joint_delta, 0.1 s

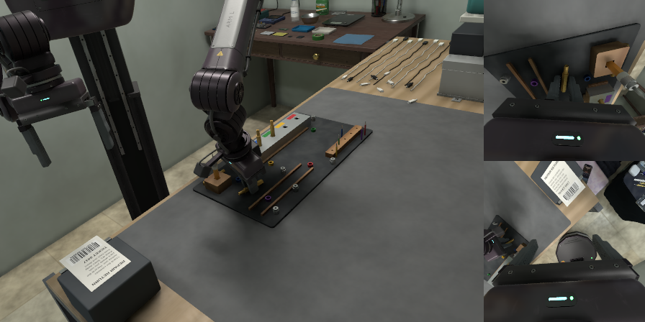R joints 10 -4 -24 113 2 -114 33, 460 -53 221, 16 7 -99, -16 -98 -10, 110. L joints 72 30 -110 68 -76 -4 -124, 451 265 23, -24 20 -95, -94 -28 18, 16. Torso joints 834. Base. Camera 1133 91 539, -82 20 -54, 31 94 -13

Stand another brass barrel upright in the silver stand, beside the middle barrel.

L500500500500500500500484 B500500500
